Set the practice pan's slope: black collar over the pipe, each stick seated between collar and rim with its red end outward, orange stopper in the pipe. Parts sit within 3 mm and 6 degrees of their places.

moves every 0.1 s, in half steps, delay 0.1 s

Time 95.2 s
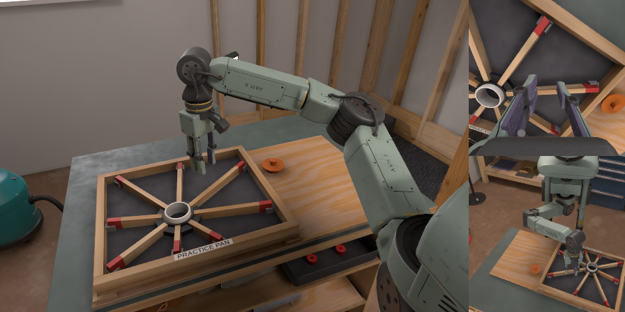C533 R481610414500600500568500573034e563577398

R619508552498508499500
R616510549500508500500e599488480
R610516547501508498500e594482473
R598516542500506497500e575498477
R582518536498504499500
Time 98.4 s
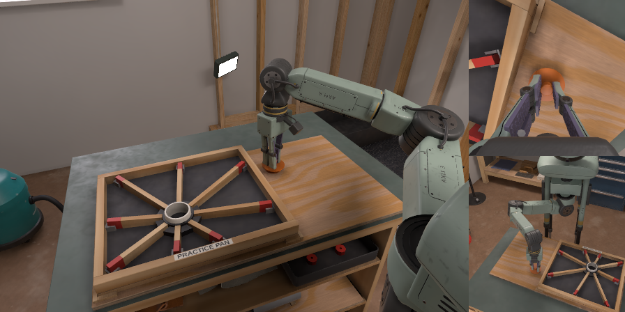C533 R525624432500600500575500566018e602584392

hold
R500486500
R500470500
R500452500
R497442497
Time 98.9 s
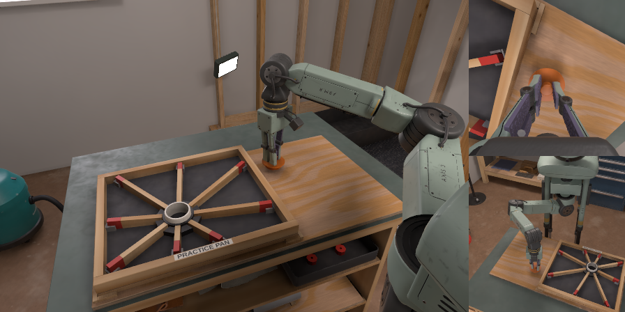C533 R525618432500600500575500566018e601581391

R489440491
R479444482
R464464469
R448482456
R435496444
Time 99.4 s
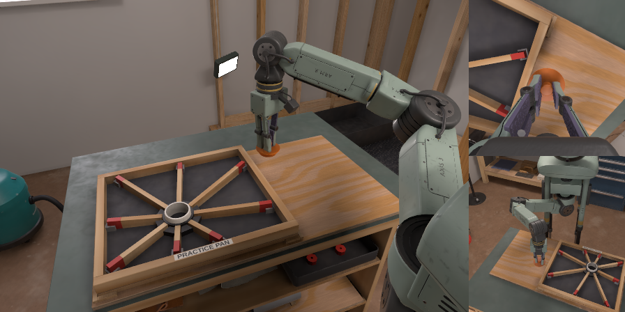C533 R517606426500600500575500566018e595575392

R423498434
R413500426
R411500426e439480506
R412502424e435480505
R409502422e428482504
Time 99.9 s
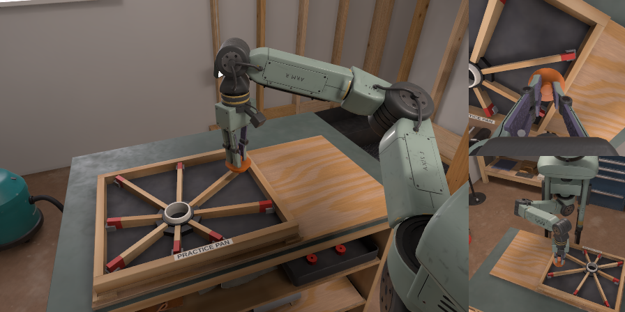C533 R494606407501600500575500566018e580570394

R410504423
R412504424
R418508430
R424508435
R436508445
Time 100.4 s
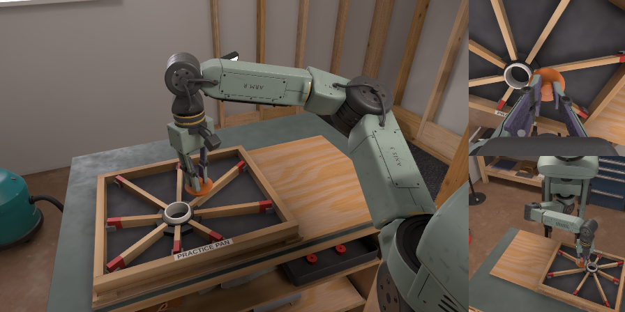C533 R471608387501600500575500566018e559567393

R451508458
R468506473
R480504483
R491502495
hold
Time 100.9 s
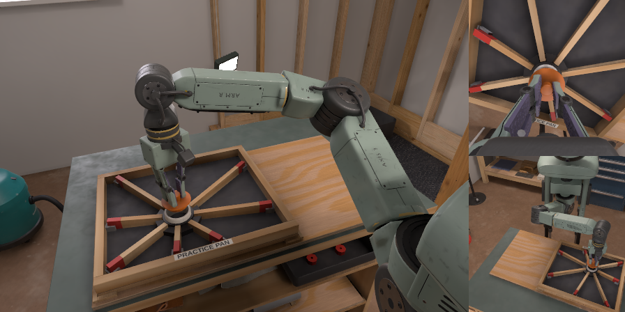C533 R463609380500600500575500566018e551567392

hold
hold
R501506498
R501510498
R500514500
R500516500
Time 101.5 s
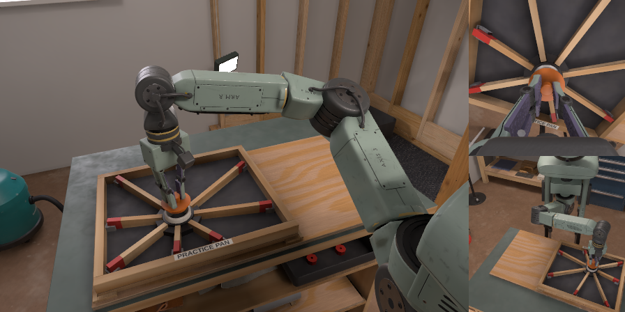C533 R463611380500600500575500566018e551568393

R500516500
R500514500
R500512500
R500512500
R500514500e503498500
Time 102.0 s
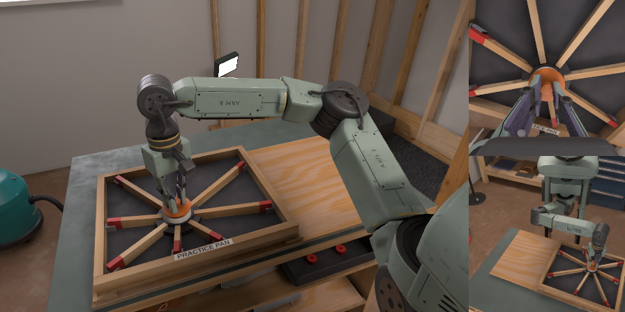C533 R463614380500600500575500566018e551569393

R500514500
hold
hold
R500516500
R500520500
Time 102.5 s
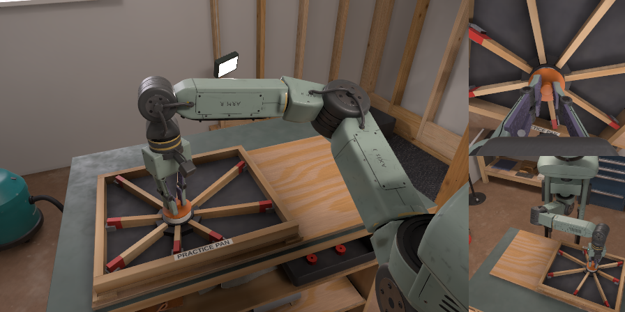C533 R463615380500600500575500566018e552569393

R500524500
R500524500
R500524500
R500526500
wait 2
R500518500
R500508500
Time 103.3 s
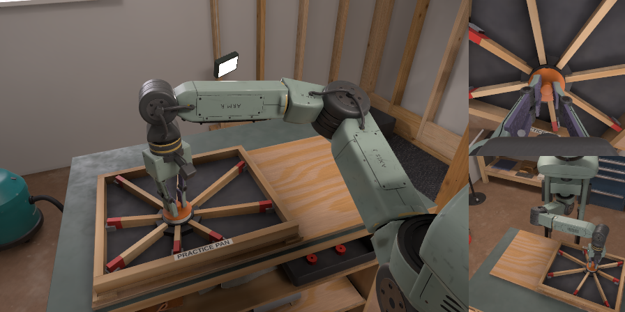C533 R463616380500600500575500566018e552569394

R500502500
R500498500
hold
hold
R500498500500500500514
hold
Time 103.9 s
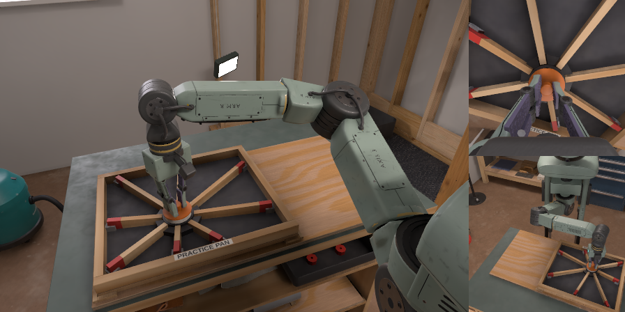C533 R463616380500600500575500566018e552569393

hold
hold
hold
hold
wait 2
R500486500
